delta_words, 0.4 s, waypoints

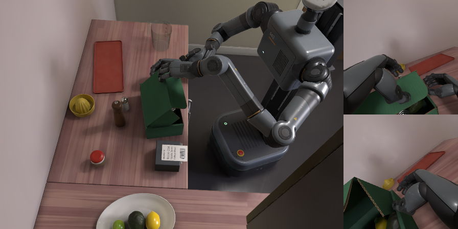R -13 1039 880, -52 27 -81, -84 1 54, 29, tips 20 25 124, 26 70 124, 6 70 124, -15 70 121. L 43 921 797, -32 90 31, 95 30 10, 56, tips 17 -10 124, 27 -83 125, 6 -83 125, -16 -83 121. Base. Camera 1135, 4 84 54, 100 -5 0

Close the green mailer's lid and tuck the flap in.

R left 1 down 5 near 1 tipaway 0 open 2t496498500i500500500m500501500r500500500 L left 2 down 3 near 1 tipleft 1t500500500i500500500m500500500r500500500 B500500500
